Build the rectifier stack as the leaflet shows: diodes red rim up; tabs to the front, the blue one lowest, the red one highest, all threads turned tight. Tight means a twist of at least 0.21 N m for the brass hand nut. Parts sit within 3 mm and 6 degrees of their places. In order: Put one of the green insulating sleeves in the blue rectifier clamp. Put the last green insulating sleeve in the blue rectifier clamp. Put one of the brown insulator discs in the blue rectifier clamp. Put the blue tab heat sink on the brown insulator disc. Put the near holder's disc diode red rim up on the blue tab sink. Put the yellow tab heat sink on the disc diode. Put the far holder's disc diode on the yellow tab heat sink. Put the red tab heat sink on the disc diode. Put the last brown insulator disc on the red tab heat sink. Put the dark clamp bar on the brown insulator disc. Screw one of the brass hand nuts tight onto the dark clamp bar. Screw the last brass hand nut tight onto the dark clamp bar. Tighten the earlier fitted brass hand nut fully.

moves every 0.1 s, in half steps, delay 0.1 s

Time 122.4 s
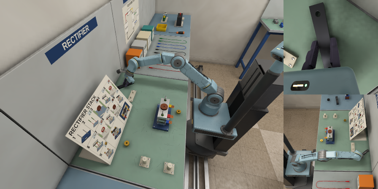C547 R457699466451583473451500587027e561644467

hold
R500488500
R501472498
R511448485500494500500
R527430470500490500500
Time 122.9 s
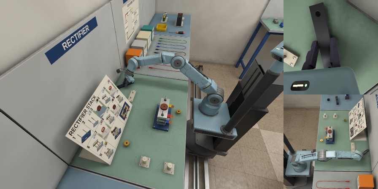C547 R457697466452583473451500587027e562644467

R540418455499486502500
R547416445500482500500
R549416441498480499500
R550418437498480499500
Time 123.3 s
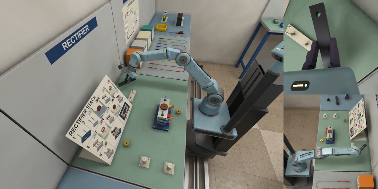C547 R465681457454583468442499582027e569634463

R551418440500482500500
R555420437500480500500
R556430435498480499500e542464484
R557440432498480499500e542466484
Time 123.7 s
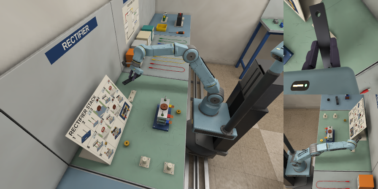C547 R476664444459583462431500572027e578624458

R561456429500480500500e545464479
R566468422500480500500e549464474
R569480420500480500500e551466475
R572490419498482499500
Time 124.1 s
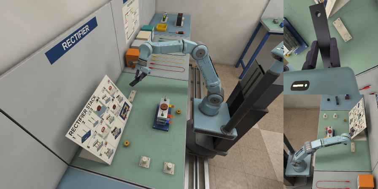C547 R489654428465583456421499561027e588617453

R574494415498480499500
R574498415501480498500
R578500410501480498500
R581498409500480500500
